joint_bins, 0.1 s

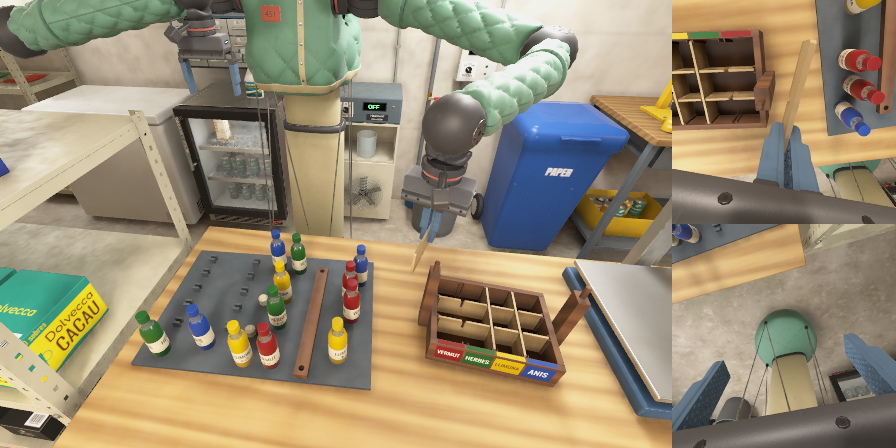R joints 79 44 -75 140 -90 101 -85, 488 -95 398, 0 0 -100, 0 -100 0, 110. L joints 65 60 -70 97 78 -89 15, 791 444 249, 0 0 -100, -33 -94 0, 3. Torso joints 920. Base. Camera 1276 359 643, -77 -14 -62, -18 98 -1

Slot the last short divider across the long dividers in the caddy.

128 128 128 128 128 128 128 255 127 130 128 121 128 130 130 0 128 128 128 128
